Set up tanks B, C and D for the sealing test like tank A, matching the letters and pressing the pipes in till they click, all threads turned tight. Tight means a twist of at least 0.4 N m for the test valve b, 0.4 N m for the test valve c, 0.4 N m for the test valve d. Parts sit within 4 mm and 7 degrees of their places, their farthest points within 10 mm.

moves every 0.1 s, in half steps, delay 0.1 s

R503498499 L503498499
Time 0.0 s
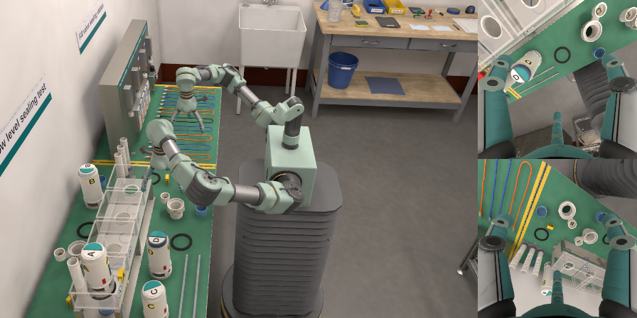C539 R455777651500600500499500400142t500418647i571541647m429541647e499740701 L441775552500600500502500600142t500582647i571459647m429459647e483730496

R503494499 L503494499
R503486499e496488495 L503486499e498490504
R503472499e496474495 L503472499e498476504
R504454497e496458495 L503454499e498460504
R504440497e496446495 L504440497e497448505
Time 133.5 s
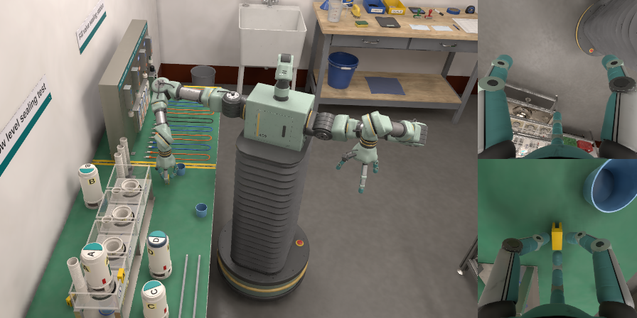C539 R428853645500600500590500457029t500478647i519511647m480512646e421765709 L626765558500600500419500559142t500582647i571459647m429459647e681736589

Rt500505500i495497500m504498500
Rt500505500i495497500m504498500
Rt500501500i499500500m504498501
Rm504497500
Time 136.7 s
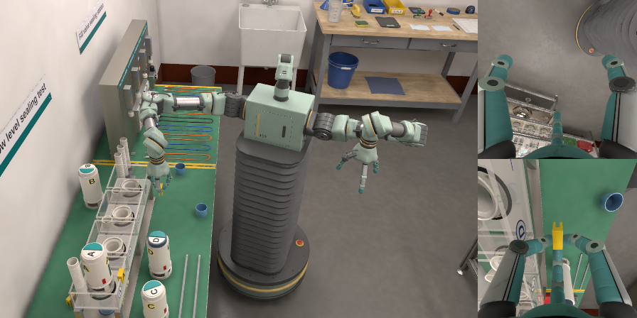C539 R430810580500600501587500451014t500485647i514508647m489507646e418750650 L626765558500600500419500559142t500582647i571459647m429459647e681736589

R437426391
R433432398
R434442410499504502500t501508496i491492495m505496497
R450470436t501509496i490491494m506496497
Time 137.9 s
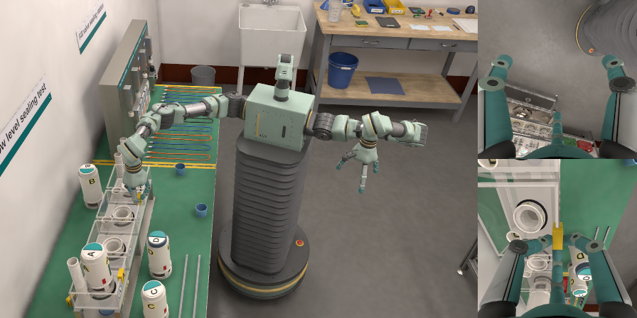C539 R414798554499600500586501449014t500485647i514508647m489507646e432746622 L626765558500600500419500559142t500582647i571459647m429459647e681736589

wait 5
R502498505
hold
hold
hold
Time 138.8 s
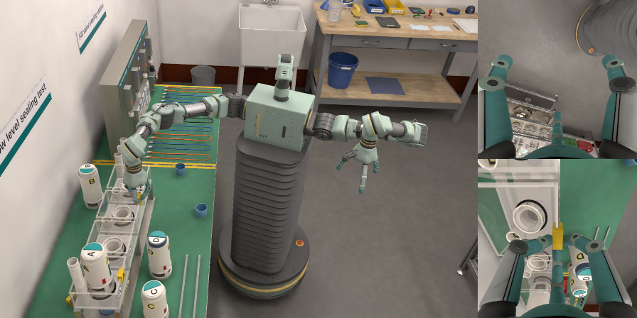C539 R414799554499600500586501449014t500485647i514508647m489507646e432746622 L626765558500600500419500559142t500582647i571459647m429459647e681736589

R499506502501498498500
R497516501503498499500
R498524499
R498526499
R499524502
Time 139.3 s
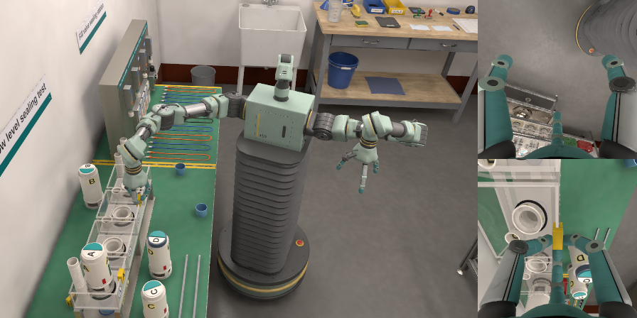C539 R413801554500600501586501450014t500485647i514508647m489507646e432748621 L626765558500600500419500559142t500582647i571459647m429459647e681736589

R500524504e501510494
R500524504i493492496m502499499
R500524504t500505498i494494497
R501516503t500502499i498498499m501500500
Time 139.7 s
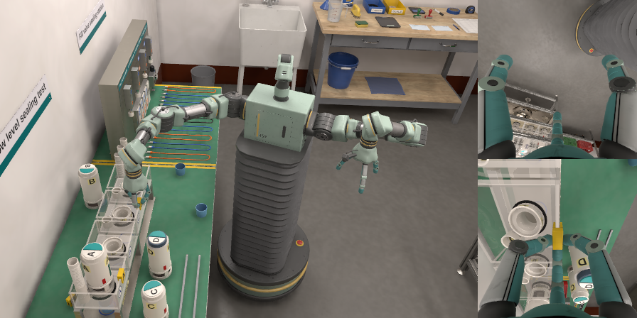C539 R413805554500600501586501450014t500485647i514508647m489507646e432749621 L626765558500600500419500559142t500582647i571459647m429459647e681736589

R501510503t500499500i501500500m499500500
Rt500498500i502501500m498501500
Rt500497500i503502500m496502500
Rt500496500i503502500m495503501
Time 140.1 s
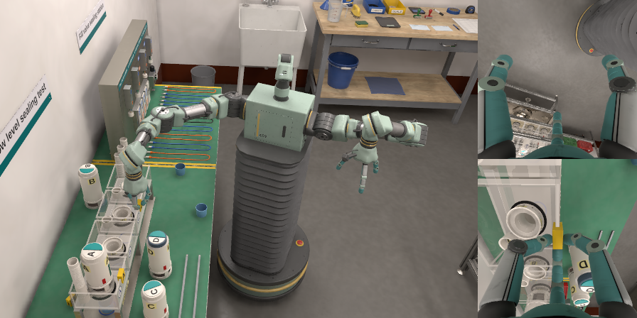C539 R413807554499600501586501450016t500483647i516509647m489507646e432750622 L626765558500600500419500559142t500582647i571459647m429459647e681736589

Rt500495499i504503499m491505501
Rt500496500i503501500m489506502
Rm489506502
Rt500499500m490506502
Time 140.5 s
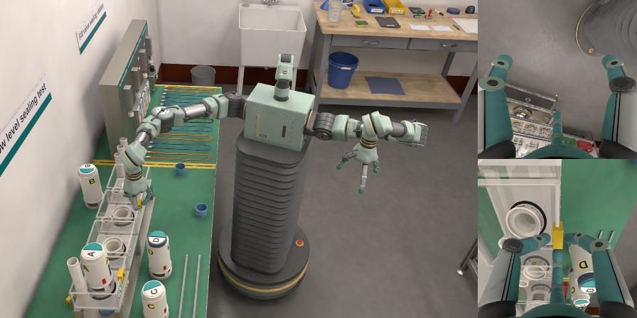C539 R413807554500600501586501450026t500478646i519511646m484509645e432750622 L626765558500600500419500559142t500582647i571459647m429459647e681736589

R501498503m492505503
R501488503m493504503
R501478503
R501464503
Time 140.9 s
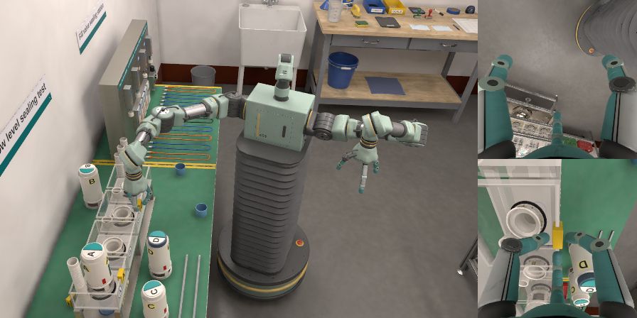C539 R413806554500600501586501450033t500477646i520511647m477514647e432750622 L626765558500600500419500559142t500582647i571459647m429459647e681736589

R501456503m502499500
R501460503m505497499
R500470504
Rm504498499
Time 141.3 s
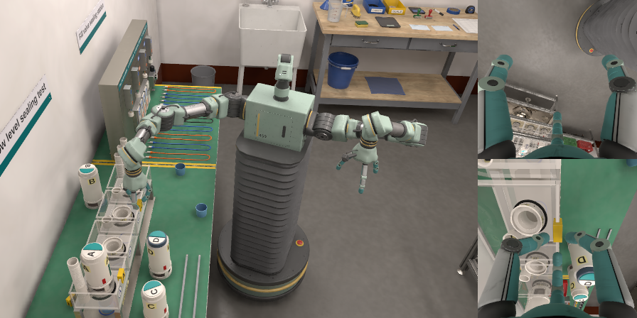C539 R413802554500600501586501450033t500477646i520511647m476514648e432748621 L626765558500600500419500559142t500582647i571459647m429459647e681736589

hold
hold
hold
hold
hold
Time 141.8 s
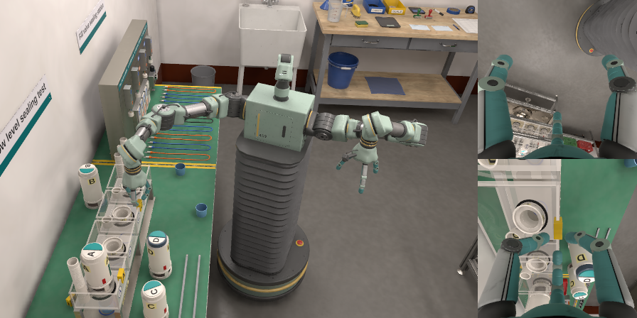C539 R413800554500600501586501450030t500477646i520511647m480512647e433747621 L626765558500600500419500559142t500582647i571459647m429459647e681736589

hold
R525500517498508504500t500492500i507504500m493504500
R548506534496518507500t500483500i514509500m486508500
R576518553494528511500t500484500i514508500m486508500
R594530567494534512500
R606546573493538514500
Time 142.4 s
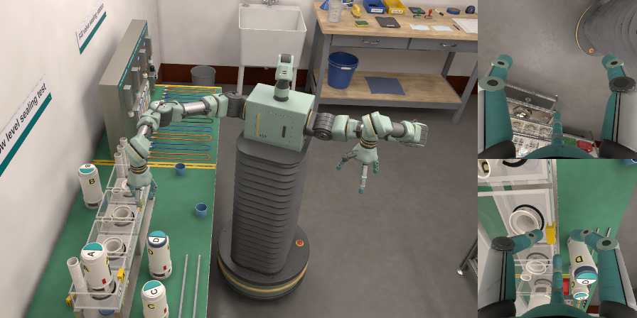C539 R418801557496600500583503444056t500463647i531518647m469518647e429745627 L626765558500600500419500559142t500582647i571459647m429459647e681736589

R612562576494540515500e478494547
R613574577494540515500e487494529
R613578577496540516500 Le497506492
R612580576496540516500
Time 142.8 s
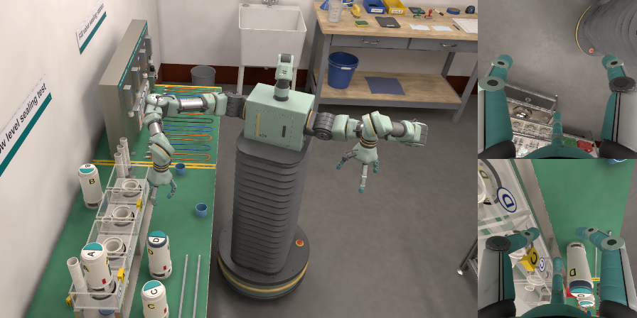C539 R434809568487599498569507428065t500460647i535520647m465520647e424744637 L626765558500600500419500559142t500582647i571459647m429459647e681736589

R612580576497540514500
R611580573499540515500
R610580575499540515500
R611582573501540516500
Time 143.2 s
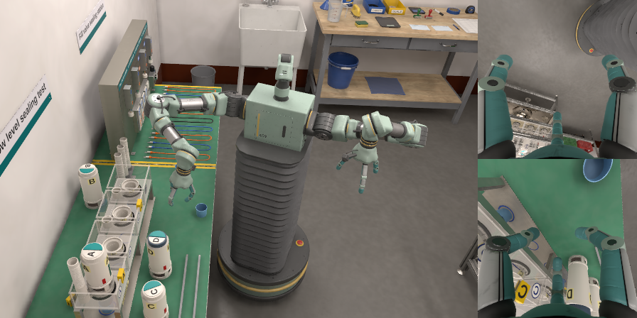C539 R451822579478598500552511415065t500460647i535520647m465520647e425744635 L626765558500600500419500559142t500582647i571459647m429459647e681737589

R608580574501540516500
R595570565502536514500
R576556553501530512500
R550538537501522507500
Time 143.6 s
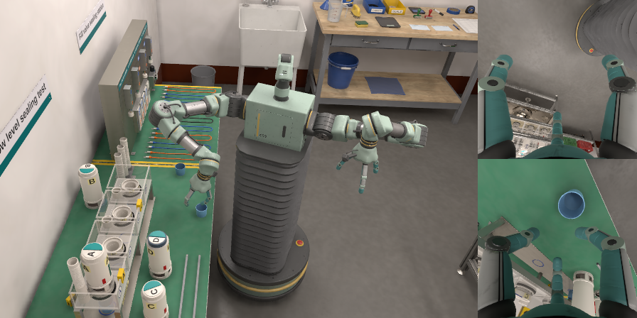C539 R467834590470595505532515407065t500460647i535520647m465520647e433745621 L626765558500600500419500559142t500582647i571459647m429459647e681737589

R532524525
R517512515502508501500
hold
hold
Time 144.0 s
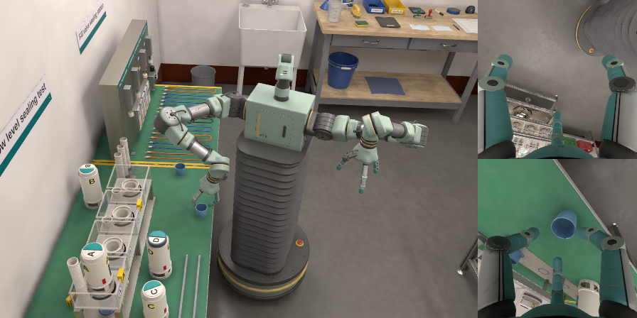C539 R474840595467594509522517404065t500460647i535520647m465520647e439746613 L626765558500600500419500559142t500582647i571459647m429459647e681737589

R499498502500500500500
hold
hold
hold
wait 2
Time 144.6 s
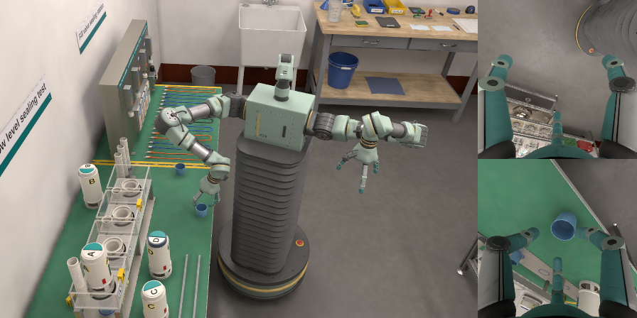C539 R474840595467594509522517404065t500460647i535520647m465520647e439746613 L626765558500600500419500559142t500582647i571459647m429459647e681737589

R499498502
R497498501
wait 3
R501522503
R503548504
R502568505
R502574505
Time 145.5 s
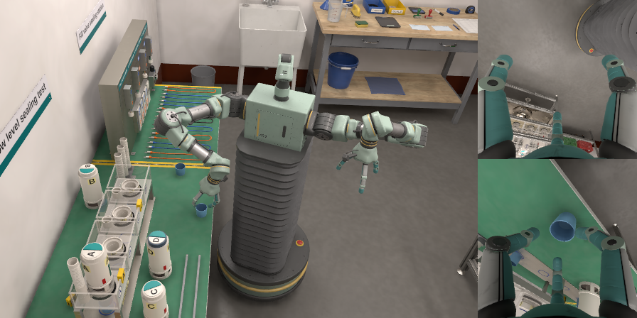C539 R474842595467594509522517404065t500460647i535520647m465520647e439748613 L626765558500600500419500559142t500582647i571459647m429459647e681737589

R500558504
R501540503
hold
hold
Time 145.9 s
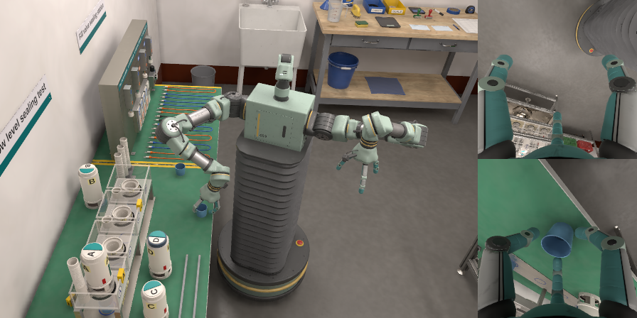C539 R474852595467594510522517404065t500460647i535520647m465520647e440757611 L626765558500600500419500559142t500582647i571459647m429459647e681737589

hold
Rt500504500i495498500m504498500
Rt500512500i489494500m511494500
Rt500512500i489494500m511494500
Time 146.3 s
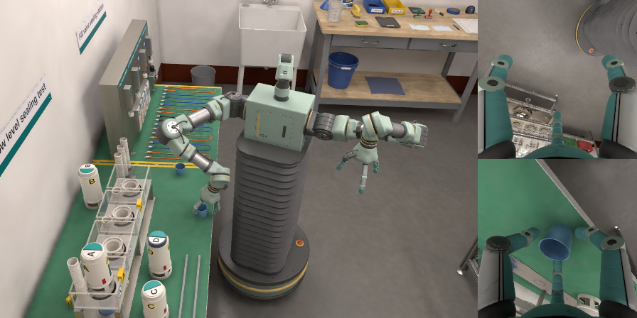C539 R474853595467594509522517404064t500460647i534520647m466520647e440758611 L626765558500600500419500559142t500582647i571459647m429459647e681737589

Rt500512500i489493500m511493500
Rt500500499i498499498m502498498
Rt500503498i494497497m506495497
Rm506495496
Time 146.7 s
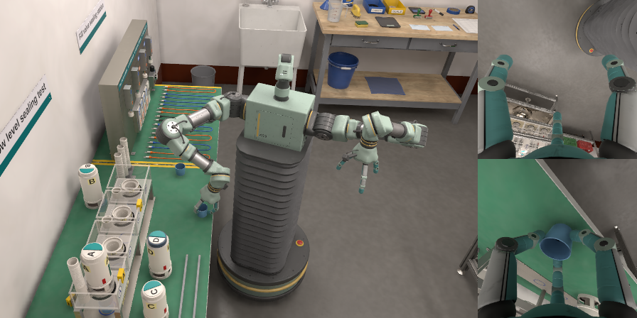C539 R474853595467594509522517404047t500468647i526515647m473516647e440758611 L626765558500600500419500559142t500582647i571459647m429459647e681737589

Rt500505498i495497498m506496498
hold
hold
R498484504e498496504
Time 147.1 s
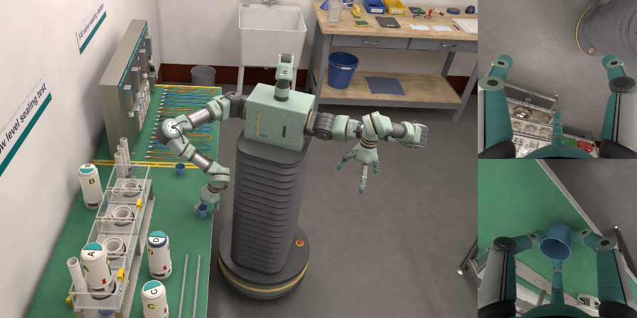C539 R474853595467594509522517404046t500469646i526515646m473516646e440758611 L626765558500600500419500559142t500582647i571459647m429459647e681737589

R496470500e494482508
R481456485499498502500e491472513
R461450466500494504500
R434458441501488507500
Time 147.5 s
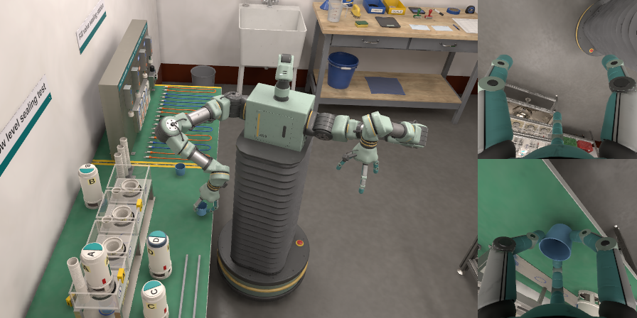C539 R473849594467594509522517404046t500469646i526515646m473516646e439756612 L626765558500600500419500559142t500582647i571459647m429459647e681737589

R413470424501484507500
R400484410503482508500
R394492405503480508500
R392494404502480510500
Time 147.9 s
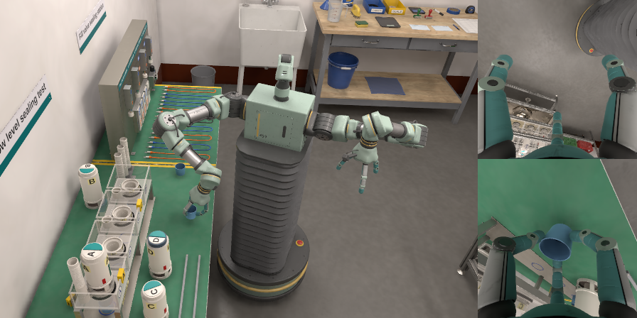C539 R461845582463593507529519406046t500469646i526515646m473516646e437752615 L626765558500600500419500559142t500582647i571459647m429459647e681737589

R390496405500480509500
R391496405499480511500
R390498407499480511500
R394508422500484509500
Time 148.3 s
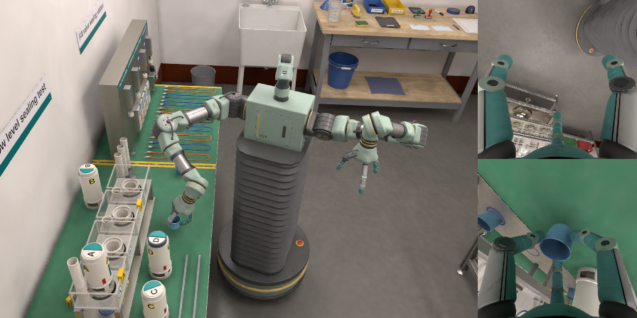C539 R444845566458591504538521410046t500469646i526515646m473516646e435756616 L626765558500600500419500559142t500582647i571459647m429459647e681737589

R400518441499486506500
R415524468
R433524486
R454518497
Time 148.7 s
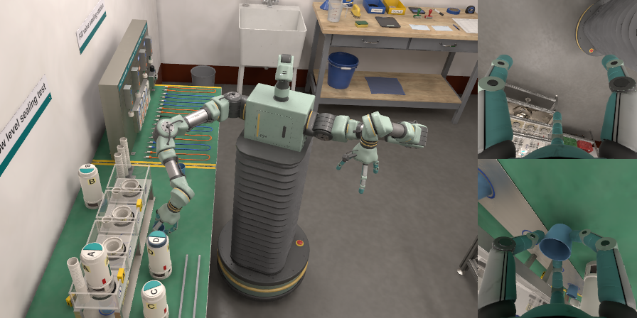C539 R428848556455589501543523413046t500469646i526515646m473516646e435763616 L626765558500600500419500559142t500582647i571459647m429459647e681737589

R472512501m505495498
hold
hold
hold
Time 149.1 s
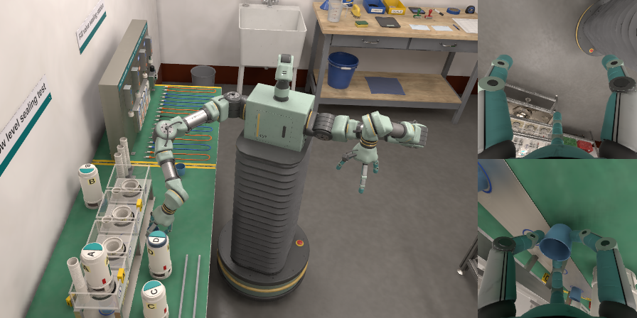C539 R425850556455589501544523413046t500468646i526515646m473515646e434764617 L626765558500600500419500559142t500582647i571459647m429459647e681737589

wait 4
R490502502
R480506503
R471510503
R470512502
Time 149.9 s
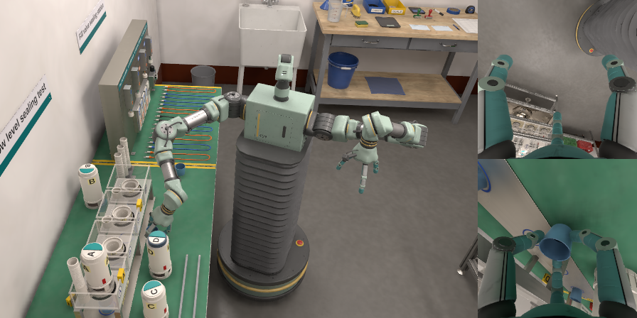C539 R423850556455589500544522413046t500468646i526515646m473515646e434765617 L626765558500600500419500559142t500582647i571459647m429459647e681737589

R474514502
R483514502
hold
Rt500503499i497498499m504497499
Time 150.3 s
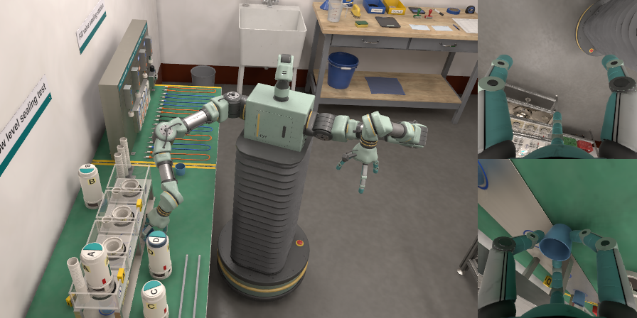C539 R419853556455589500544523413046t500468646i526515646m473515646e434767618 L626765558500600500419500559142t500582647i571459647m429459647e681737589

Rt500501500i499499500m501499500
Rt500499500i501501500m499500500
Rt500498500i502501500m498501500
Rt500497500i503502500m497502500
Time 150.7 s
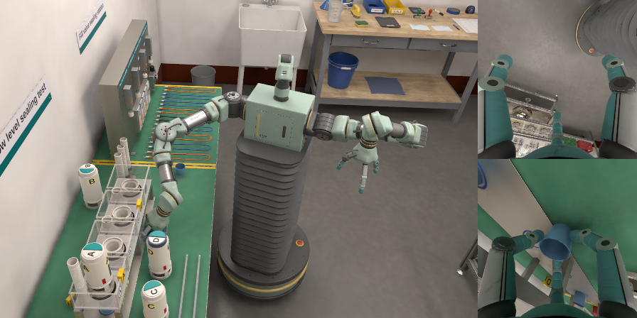C539 R419853556455589500544522413048t500467646i527515646m471516647e434768618 L626765558500600500419500559142t500582647i571459647m429459647e681737589

Rt500496500i504502500m497502500
R499498502t500493500i508505500m493504500
hold
Rt500496500m496503500
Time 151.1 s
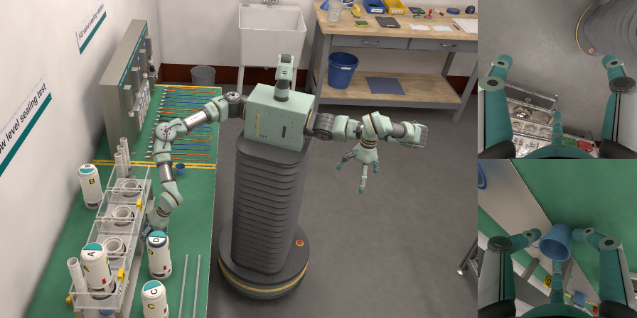C539 R419853556455589500544522413063t500460646i534519647m465519647e434768618 L626765558500600500419500559142t500582647i571459647m429459647e681737589

Ri503502500
R501496503
R507486504
R517474502
R530468502
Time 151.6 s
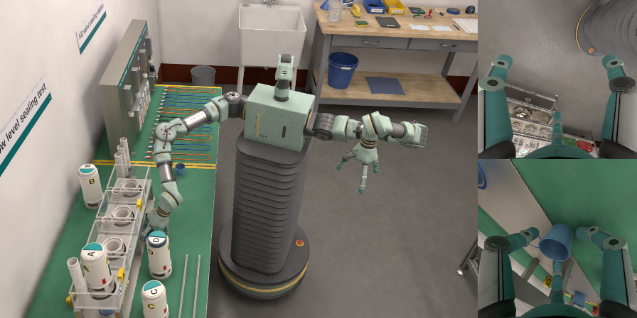C539 R419853556455589500544522413067t500459646i536521646m464521647e434767618 L626765558500600500419500559142t500582647i571459647m429459647e681737589

R542466501
R549472501500500504500
R551480502501500507500t500504500i496498500m504498500
R542490501501500512500t500511500i490494500m511494500
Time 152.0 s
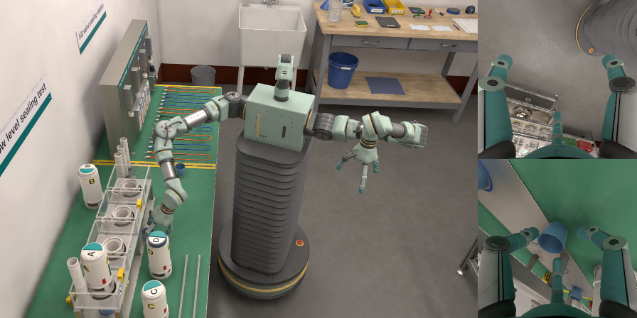C539 R425849556455589500544522413067t500459646i536521646m464521647e434764617 L626765558500600500419500559142t500582647i571459647m429459647e681737589

R528498503501502516500t500511500i490494500
R515504501501502521500t500511500i490494500m511494500
R510506503501500521500t500511500i490494500m511494500
R508508502501500521500t500511500i490494500m511494500
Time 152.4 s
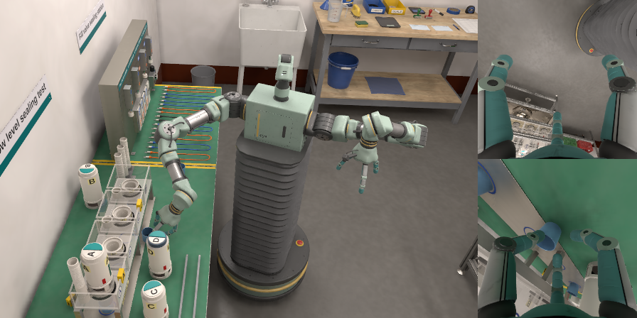C539 R430848556447585501541527413041t500472646i525515647m476514647e439763612 L626765558500600500419500559142t500582647i571459647m429459647e681737589

R507506504501500521500t500511500i489494500m509494500
R505506503500500522500t500503499i496498498m504497498
R505506503500500522500t500502500i498499500m503498500e526520475
R505508503500500522500t500501500i498499499m503498499
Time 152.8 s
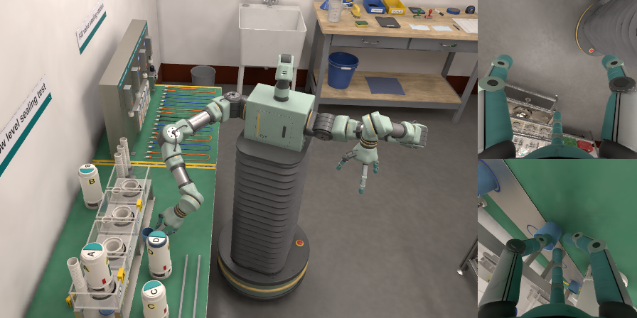C539 R431849556437578501538531413019t500482646i516509646m485508646e442764608 L626765558500600500419500559142t500582647i571459647m429459647e681737589

R505508503500500522500t500505499i493496498m507496498e524532479
R505508503501500523500t500499500i500500501m501500500e526534480
R507508504501500523500t500503499i497498499m504498498e525538482
R505506503500500522500t500500501i501501501m497502501e525536482
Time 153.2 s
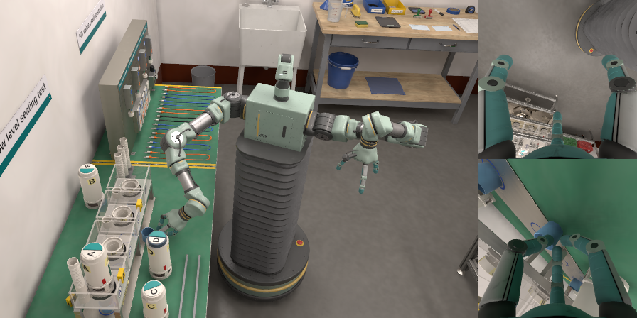C539 R431850556430571501534535413012t500485646i512507645m489506645e445767606 L626765558500600500419500559142t500582647i571459647m429459647e681737589

R507506504500500522500t500502499i498499499m502499499e523538485
R505506503501500521500t500503499i495497498m504497498e523538487
R505508503501500521500t500500501i501500501m498501501
R501510503500500518500e521540490
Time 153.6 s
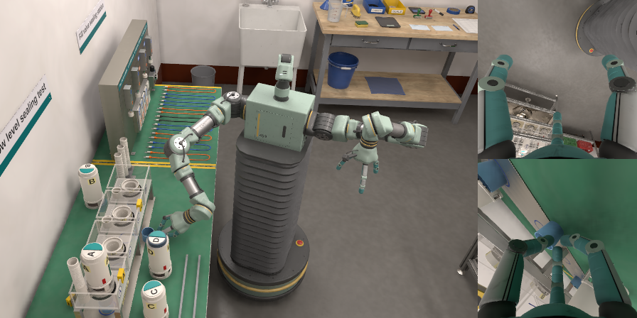C539 R432851556422562501530539413010t500486645i511507645m490506645e448773604 L626765558500600500419500559142t500582647i571459647m429459647e681737589

R499514502501500516500e519540494
R496512503499500511500
R496508503
R498504504500500504500
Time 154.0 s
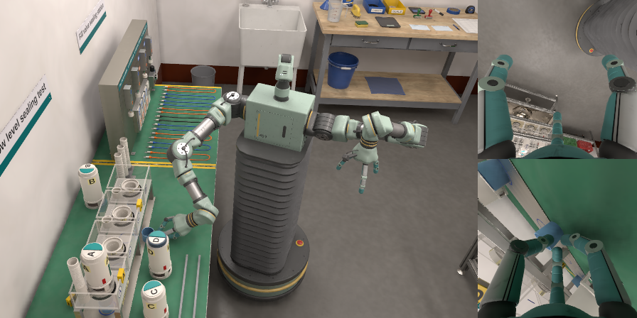C539 R432853556417555502526542413014t500485647i513507646m487507646e451778603 L626765558500600500419500559142t500582647i571459647m429459647e681737589

hold
hold
hold
hold
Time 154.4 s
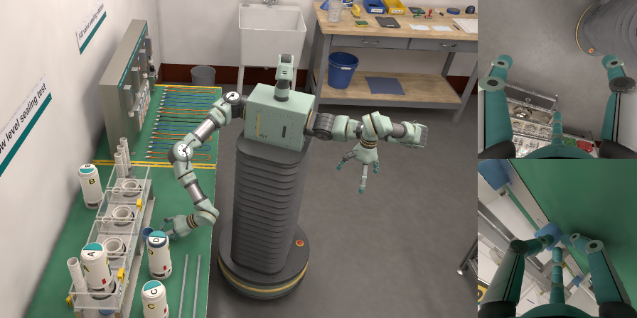C539 R432854556415553502525542413014t500485647i513507647m487507646e452779602 L626765558500600500419500559142t500582647i571459647m429459647e681737589

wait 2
R489496503
R482496504
R473496504
R470498505
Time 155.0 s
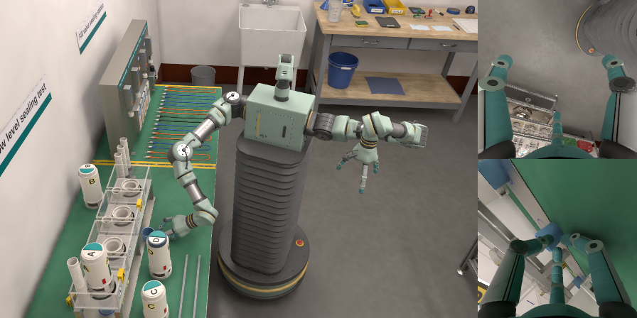C539 R431854556415553502525543413014t500485647i513507647m487507646e451779603 L626765558500600500419500559142t500582647i571459647m429459647e681737589

R469498504
R467498503
R464498504
R458498503
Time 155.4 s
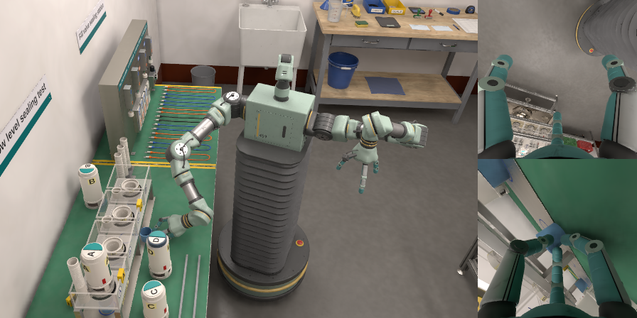C539 R426854556415553502525543413014t500485647i513507647m487507646e449779604 L626765558500600500419500559142t500582647i571459647m429459647e681737589

R453498505
R448496505
R446498504
R446498504
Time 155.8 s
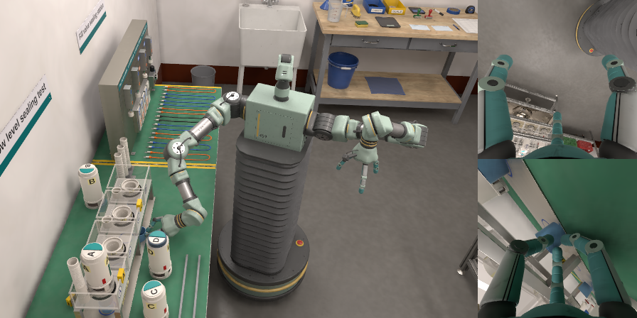C539 R419854556415553502525543413014t500485647i513507647m487507646e446780607 L626765558500600500419500559142t500582647i571459647m429459647e681737589

R444498505
R446496504
R451496504
R458496503
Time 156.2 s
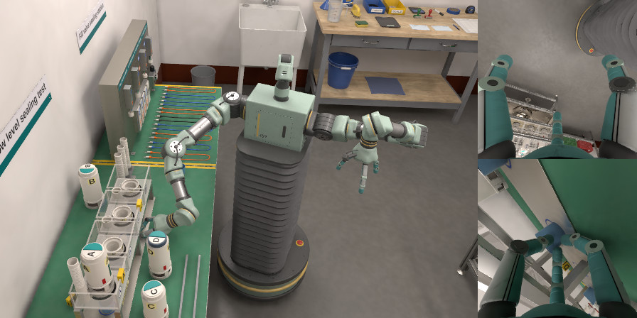C539 R411854557415553502525543413014t500485647i513507647m487507646e443780609 L626765558500600500419500559142t500582647i571459647m429459647e681737589

R467498503
R476498503
R485498503
hold
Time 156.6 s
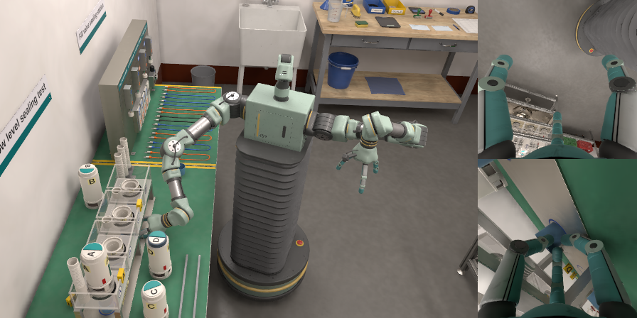C539 R405854557415553502525543413014t500485647i513507647m487507646e442780611 L626765558500600500419500559142t500582647i571459647m429459647e681737589

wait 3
Ri500501500
hold
hold
R519494503
R542492501
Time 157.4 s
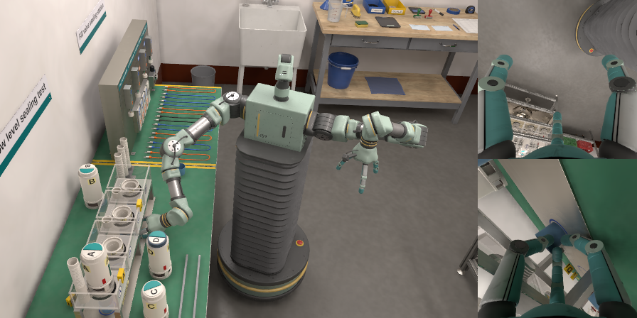C539 R405854557415553502525543413014t500485647i513508646m487507646e442780611 L626765558500600500419500559142t500582647i571459647m429459647e681737589

R579488500
R606482499e534486464
R623470501
R619452505499500497500t500496499i504502500m496502500
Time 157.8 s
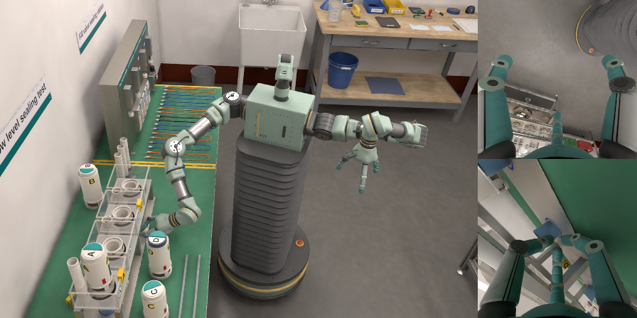C539 R416852556416554501525542413014t500485647i513508646m487507646e443779609 L626765558500600500419500559142t500582647i571459647m429459647e681737589

R582420515501500494500t500490499i509504500m491505500
R539388525500500491500t500491500i508504500
R503364533499500488500
R484354539499500488500
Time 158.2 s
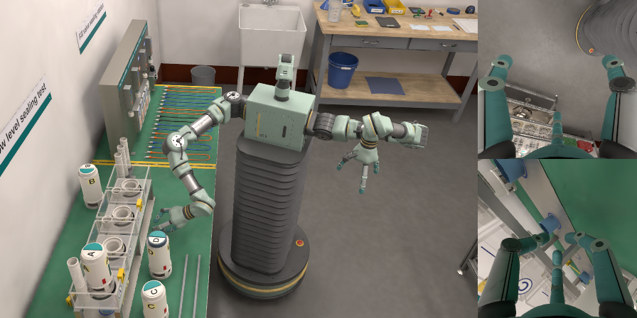C539 R429841558417556501527542413031t500476646i520512646m480511646e445771606 L626765558500600500419500559142t500582647i571459647m429459647e681737589

R476352542500500487500
R471354543500502487500
R466356548501502485500
R461360554499502484500
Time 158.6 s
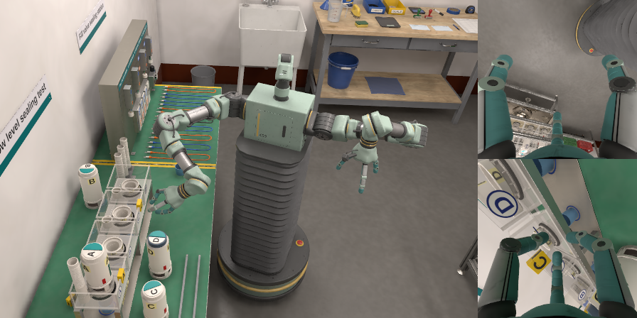C539 R426819564421562501530539413034t500475647i522512647m478512646e437753614 L626765558500600500419500559142t500582647i571459647m429459647e681737589

R454364562499500479500
R446370569500500478500
R441374575499500475500
R438380581499500475500
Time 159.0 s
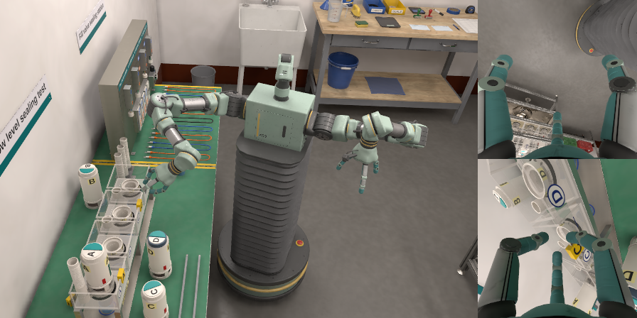C539 R419798573428570501534536413034t500475647i522512647m478512646e429739630 L626765558500600500419500559142t500582647i571459647m429459647e681737589

R436384584499500472500
R434388588499500472500
R432390588499502472500e475488609
R433392587500502473500e483492595
